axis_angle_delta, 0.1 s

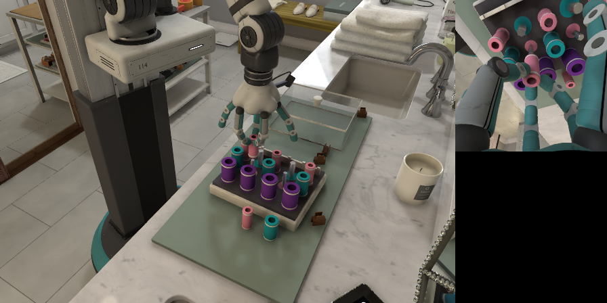R 513 19 166, 0 -1 -100, 48 -87 1, 17, tips 0 -15 146, 90 -29 145, 10 14 146, -10 14 146, -89 -29 145. Base. Camera 971 -500 672, -57 54 -62, 69 73 0

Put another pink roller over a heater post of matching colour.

position: 0.0 0.1 -0.8; rotation: 0.93 -0.12 0.34 0.3; gripper: 0.3; thumb: 0.0 1.5 -0.9; index: 0.0 0.0 0.0; middle: -0.8 -1.0 -0.7; ring: 0.9 -1.1 -0.7; little: -0.1 0.0 0.0
base: 0.0 0.0 0.0
